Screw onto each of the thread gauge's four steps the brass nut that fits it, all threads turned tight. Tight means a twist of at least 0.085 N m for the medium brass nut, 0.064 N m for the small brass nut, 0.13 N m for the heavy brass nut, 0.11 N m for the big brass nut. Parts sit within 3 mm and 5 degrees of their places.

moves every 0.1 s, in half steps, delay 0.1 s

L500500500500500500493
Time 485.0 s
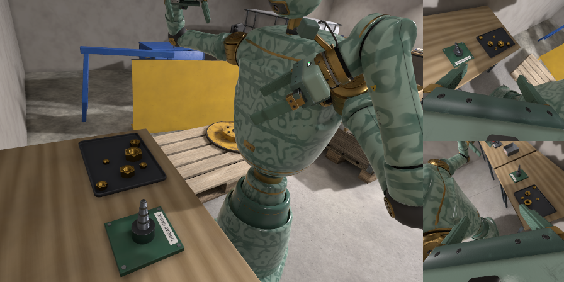C530 R488521476532562429407504463110e470546556 L532543369432567529527486595110e604567335

L489508504
L469522510498500500488
L445538517496498499500
L426552523494498499488
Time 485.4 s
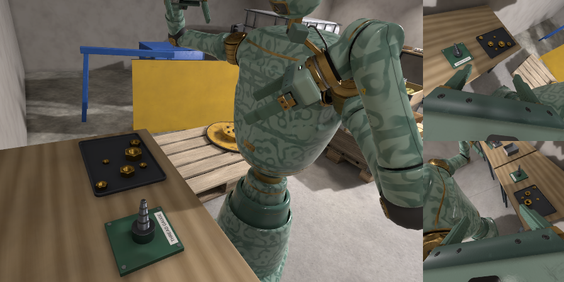C530 R488521476532562429407504463110e470546556 L525548371432568528527488596092e600569335

L417560525494498499500
L413564526494498499489
R502498500 L413564526492498498500e438530521
L413564526492498498491e437532525
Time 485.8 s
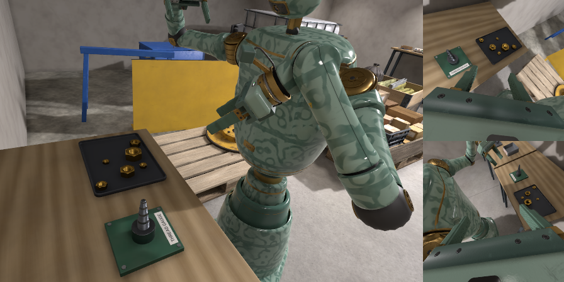C530 R488521475532563429407504463110e470546556 L507560377433570524525491596069e588574339

L413566524494498499500
L415566525494498499491
L417568525494496501500e455512519
L419568524494496501500e460504516
